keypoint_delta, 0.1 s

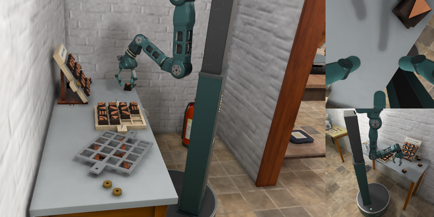R -136 559 1558, 6 100 5, 98 -7 17, 61, tips 0 -39 152, 33 19 152, -33 19 152. Base. Camera 637, 4 41 91, 100 -9 0

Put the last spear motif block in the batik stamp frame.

R497501531495500515507500489t500500500i500500501m500500500 B500500500
